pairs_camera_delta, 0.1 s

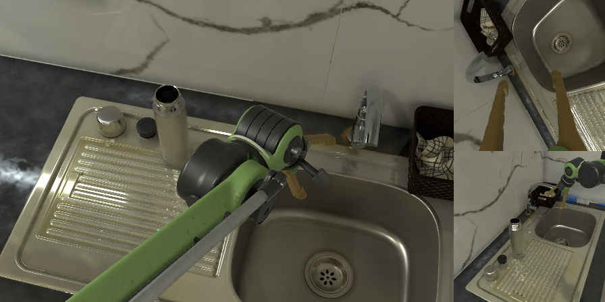R 160 29 1048, 40 19 90, -48 88 2, 96. Camera 1103, -2 -54 -84

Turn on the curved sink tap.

position x=+9 y=-7 z=+17 rotation rx=-0.8 ry=+0.8 rz=-8.8
